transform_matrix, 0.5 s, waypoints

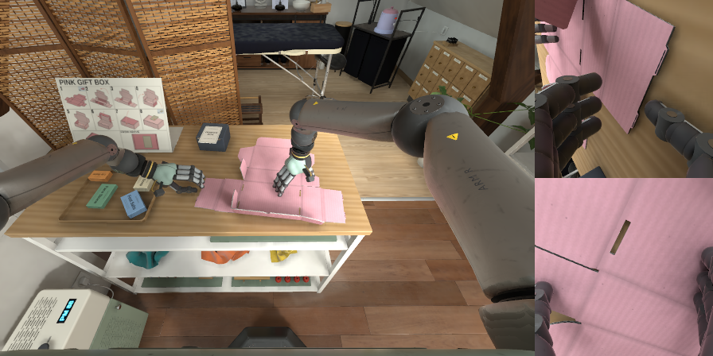R 646 -105 877, 1 1 -100, -40 92 0, 126, tips 0 -76 145, 23 74 146, 0 74 147, -23 74 147. L 619 260 896, 10 -78 -62, -8 62 -78, 39, tips 0 28 145, 23 -28 147, 0 -28 147, -23 -28 147. Base. Head 0 49. Camera 131 2 1492, 66 0 -75, 0 -100 0
right matrix: -0.916 -0.402 0.011 0.646 -0.402 0.916 0.010 -0.105 -0.015 0.005 -1.000 0.877; gripper: 0.126; thumb: 0.000 -0.076 0.145; index: 0.023 0.074 0.146; middle: 0.000 0.074 0.147; ring: -0.023 0.074 0.147
left matrix: -0.992 -0.083 0.100 0.619 -0.130 0.615 -0.778 0.260 0.003 -0.784 -0.621 0.896; gripper: 0.039; thumb: 0.000 0.028 0.145; index: 0.023 -0.028 0.147; middle: 0.000 -0.028 0.147; ring: -0.023 -0.028 0.147
base: 0.000 0.000 0.000
head: 0.000 0.848

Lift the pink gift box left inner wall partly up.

right matrix: -0.911 -0.412 0.011 0.644 -0.412 0.911 -0.007 -0.105 -0.007 -0.012 -1.000 0.865; thumb: 0.000 -0.074 0.146; index: 0.023 0.073 0.147; middle: 0.000 0.073 0.147; ring: -0.023 0.073 0.147
left matrix: -0.992 -0.085 0.098 0.617 -0.130 0.614 -0.778 0.239 0.005 -0.785 -0.620 0.897; gripper: 0.041; thumb: 0.000 0.031 0.146
base: 0.000 0.000 0.001
head: 0.001 0.848
